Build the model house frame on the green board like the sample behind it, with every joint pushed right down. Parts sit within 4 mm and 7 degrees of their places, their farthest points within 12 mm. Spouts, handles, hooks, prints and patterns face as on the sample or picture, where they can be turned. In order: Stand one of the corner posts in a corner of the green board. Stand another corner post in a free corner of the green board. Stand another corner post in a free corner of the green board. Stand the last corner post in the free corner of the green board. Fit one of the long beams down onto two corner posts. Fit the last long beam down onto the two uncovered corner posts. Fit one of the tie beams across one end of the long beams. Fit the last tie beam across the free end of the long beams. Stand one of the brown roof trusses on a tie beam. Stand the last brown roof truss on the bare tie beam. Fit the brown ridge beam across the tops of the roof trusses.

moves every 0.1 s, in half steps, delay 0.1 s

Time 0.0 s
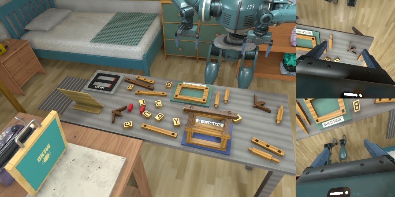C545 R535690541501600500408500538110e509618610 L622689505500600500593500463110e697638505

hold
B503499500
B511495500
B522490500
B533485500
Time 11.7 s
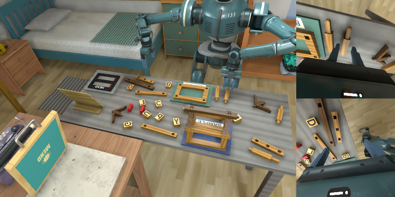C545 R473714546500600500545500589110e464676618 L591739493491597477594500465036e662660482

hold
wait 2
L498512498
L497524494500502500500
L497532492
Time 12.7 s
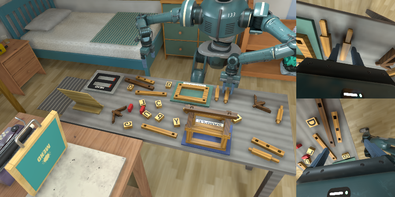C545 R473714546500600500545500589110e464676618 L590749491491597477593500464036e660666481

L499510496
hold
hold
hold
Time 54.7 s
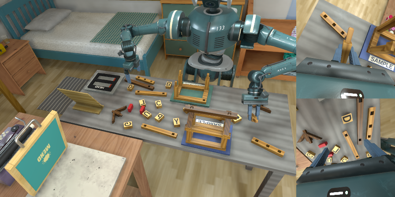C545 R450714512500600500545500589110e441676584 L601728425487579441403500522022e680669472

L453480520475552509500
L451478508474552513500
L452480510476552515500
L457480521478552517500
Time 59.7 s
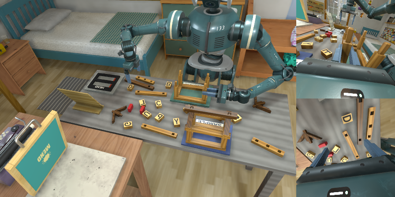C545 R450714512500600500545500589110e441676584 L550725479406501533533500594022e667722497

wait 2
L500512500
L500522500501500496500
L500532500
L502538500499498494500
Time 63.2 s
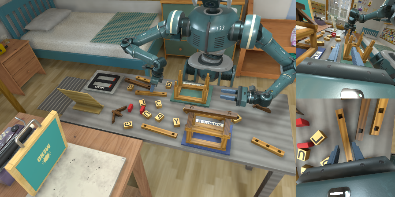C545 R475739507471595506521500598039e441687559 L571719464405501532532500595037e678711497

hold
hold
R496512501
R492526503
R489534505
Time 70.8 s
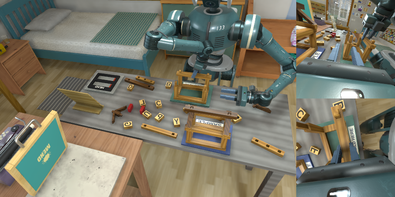C545 R540721511471595511533499594024e485647497 L571719465405501532532500595037e678711498

R498504498500500500514
R500502498
R500500498
hold
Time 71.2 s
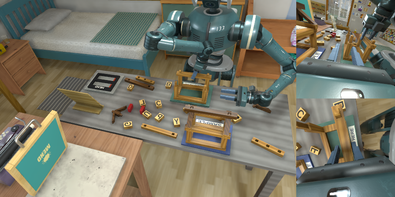C545 R540722511471595511533499594038e485647497 L571719465405501532532500595037e678711497

R500498500
hold
hold
R502484498
R503468494500500498500
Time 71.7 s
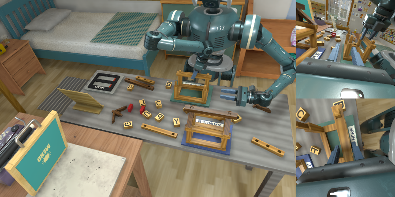C545 R540721511471595511533499594038e485646497 L571719465405501532532500595037e678711497

R498452482499502496500
R486444466497502494500
R469452444497504490500
R451470427496506485500
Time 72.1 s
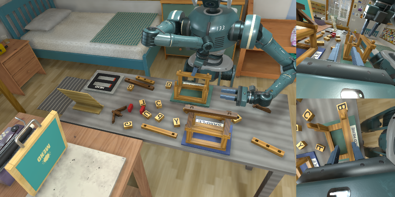C545 R539710505475596509534499594038e477641503 L571719465405501532532500595037e678711497

R440488420494504485500e429508547
R438500417494504487500
R438508415494504487500
R438514417495504489500
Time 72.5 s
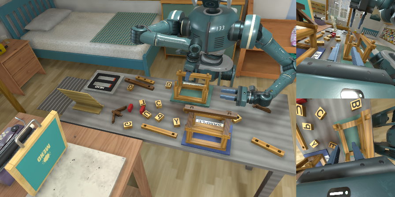C545 R526708487486599507537499593038e463645512 L571719465405501532532500595037e678711498

R436518419495504491500
R438518419495502491500
R438520419495502493500
R440524420495502493500
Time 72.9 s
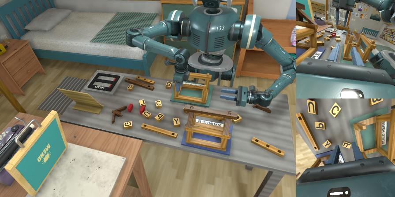C545 R513712469494600504539499592038e458651515 L571719465405501532532500595037e678711498

R440528420497502494500
R439534422497502494500e508520487
R441538422497502496500
R443542424496502498500
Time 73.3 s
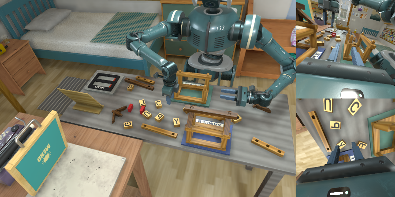C545 R499718452499600502541499591038e459656513 L571719465405501532532500595037e678711498

R449552429
R452558433498500498500
R459558444
R469554456
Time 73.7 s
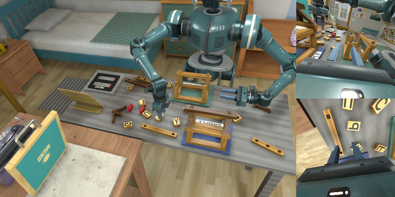C545 R487730436501600501542498591038e466665506 L571719465405501532532500595037e678711498

R482544469
R490534483
R497524492
R501514496
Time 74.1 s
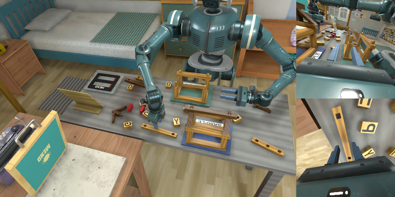C545 R483739431501600501542499591038e470669503 L571719465405501532532500595037e678711498

hold
R500502500
hold
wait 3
R502512500
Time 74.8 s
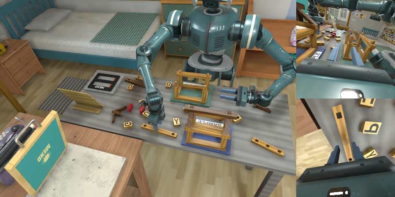C545 R483740431501600500542499591038e470670503 L571719465405501532532500595037e678711498

R504524501
R504534501
R502538500
R500536502
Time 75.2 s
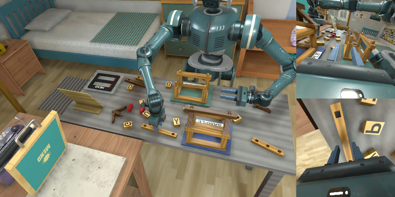C545 R484746431501600500542499591038e471673503 L571719465405501532532500595037e678711498

R500526500498498500500
R500518500
R500512500
hold
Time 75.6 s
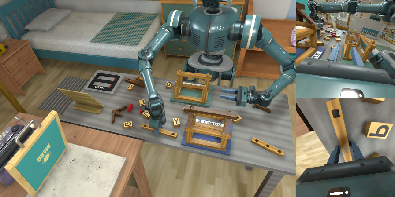C545 R484751431501600500541500591038e472676503 L571719465405501532532500595037e678711498

hold
hold
R500500500
hold
hold
R500500500500500500462
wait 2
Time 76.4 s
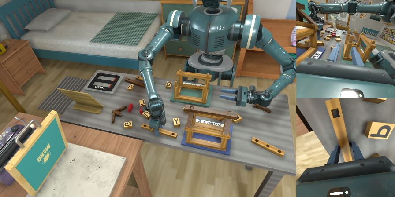C545 R484751431501600500541500591030e472676503 L571719465405501532532500595037e678711498

hold
hold
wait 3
R500484502
R501468506
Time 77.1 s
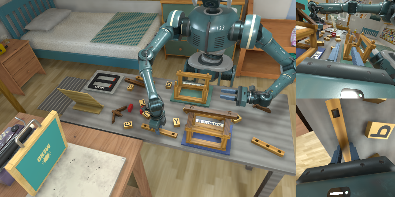C545 R484751431501600500541500591024e472675503 L571719465405501532532500595037e678711498

R499450520
R499442538502500500500
R498438560
R500442579502498500500
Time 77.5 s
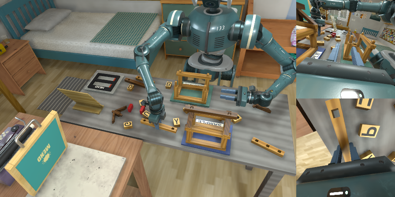C545 R484740437501600500541500591024e462668510 L571719465405501532532500595037e678711498

R507446588
R517446587502498498500
R530444582502496498500e463460554
R538442578e475464541
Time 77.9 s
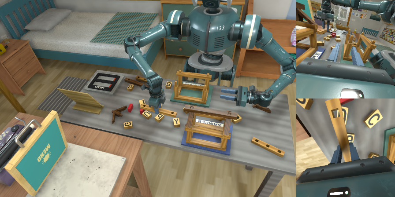C545 R486728455501600500539500592024e451660523 L571719465405501532532500595037e678712497

R547440571502496500500e482468534
R552438565
R559440562502496498500
R565442559
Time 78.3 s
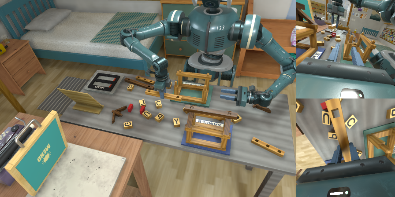C545 R497714471501600500537500593024e448653529 L571719465405501532532500595037e678711498

R571448556500496500500
R580456549500496500500
R592474536e534472458
R598492525502498498500e546478443
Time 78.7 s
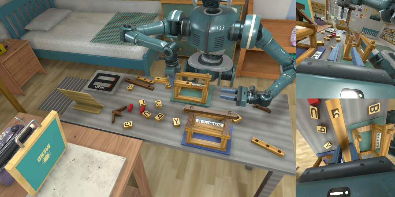C545 R513704482501600500534500594024e452647524 L571719465405501532532500595037e678711498

R589508513e548486444
R574518507500498498500
R550524504500498500500
R530526502500498500500
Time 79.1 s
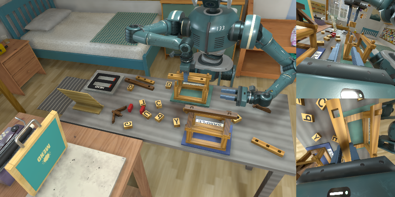C545 R530706485501600501533499594024e461645513 L571719465405501532532500595037e678711497

R512520500
R504512501
R502506500
hold
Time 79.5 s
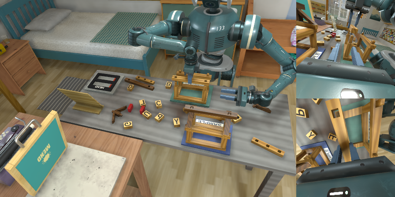C545 R533710486501600501532499595024e463647512 L571719465405501532532500595037e678711497

hold
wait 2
R498504500
R496510499
R498514500
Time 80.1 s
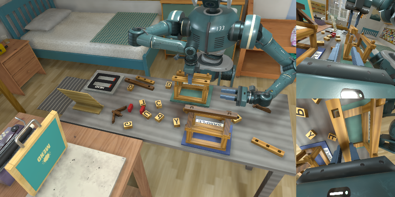C545 R533711485501600501532499595024e462648512 L571719465405501532532500595037e678711497

R500514500
R500516500
R500516500
R500510500
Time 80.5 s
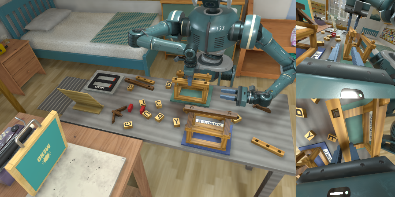C545 R533714485501600501532499595024e462649511 L571719465405501532532500595037e678711497

R500506500500500500500
R498506500
hold
R498506500
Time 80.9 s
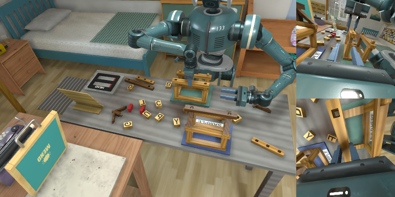C545 R533715486502600501532499595024e462650511 L571719465405501532532500595037e678711497

R498514500
R498524500
R498534502
R498536502
